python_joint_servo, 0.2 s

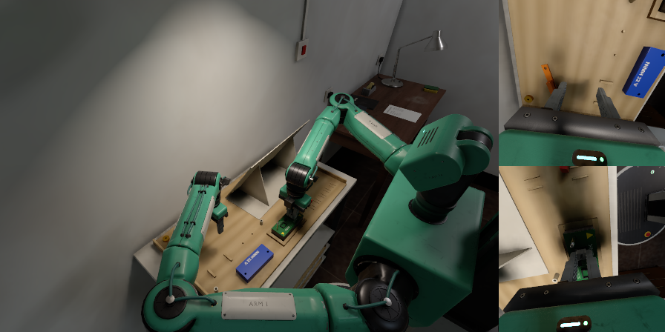R joints 103 24 -104 124 -87 76 12, 411 -37 78, 1 0 -100, -100 6 -1, 17. L joints 101 44 -99 102 97 -87 -35, 587 211 127, 1 0 -100, -100 5 -1, 57. Torso joints 520. Camera 137 567 882, 47 -59 -65, -79 -62 -1
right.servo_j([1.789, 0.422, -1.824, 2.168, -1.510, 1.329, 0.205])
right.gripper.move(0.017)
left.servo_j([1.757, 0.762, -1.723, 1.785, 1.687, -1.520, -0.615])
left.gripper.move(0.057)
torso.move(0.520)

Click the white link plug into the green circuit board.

right.servo_j([1.782, 0.421, -1.827, 2.160, -1.516, 1.323, 0.200])
right.gripper.move(0.000)
left.servo_j([1.757, 0.762, -1.723, 1.783, 1.688, -1.520, -0.617])
